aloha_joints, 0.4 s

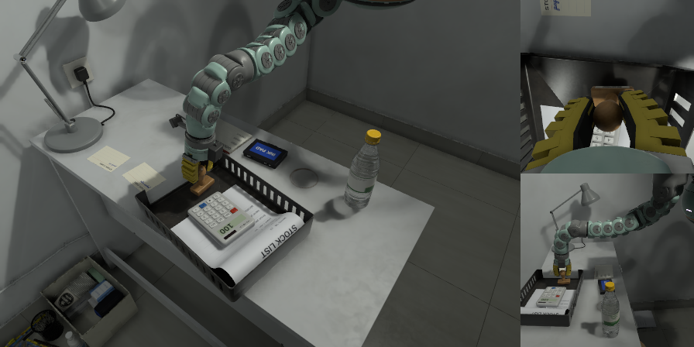R joints 41 19 -23 8 -30 -30 -99, 713 -92 74, 10 -13 -99, -99 -10 -9, 27. Torso joints 599. Camera 1140 427 687, -58 -44 -69, -60 80 0
[0.720, 0.337, -0.400, 0.132, -0.519, -0.523, -1.723, 0.31, 0.599]

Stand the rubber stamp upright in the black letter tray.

[0.709, 0.336, -0.387, 0.121, -0.507, -0.506, -1.711, 0.19, 0.599]
